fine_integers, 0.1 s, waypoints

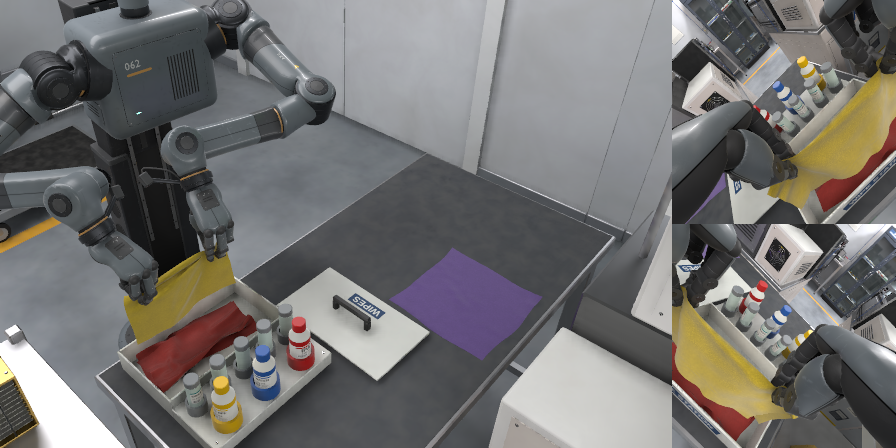R 495 -297 199, 1 0 -100, 96 29 1, 0, tips 15 35 123, 24 49 124, 6 50 124, -14 43 56. L 477 -136 194, 0 0 -100, -99 11 0, 0, tips 17 -36 125, 24 -50 125, 6 -49 125, -14 -43 56. Base. Camera 1355 -593 1039, -58 52 -63, 67 74 0
49466,-29677,19878,18687,25149,35,0,1535,3494,12312,2363,4880,12420,560,4974,12372,-1356,4274,5610,47667,-13583,19355,20932,-23402,57,0,1682,-3638,12464,2375,-5030,12476,560,-4895,12544,-1353,-4255,5634,0,0,0

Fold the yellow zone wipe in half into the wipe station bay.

48782,-29761,17067,18688,25151,101,0,1973,6067,11256,2253,3659,11867,560,3949,11739,-1336,4196,5678,46943,-13899,16523,21168,-23166,-34,0,2070,-6646,11181,2288,-3383,11829,560,-3538,11735,-1329,-4156,5720,3,0,1
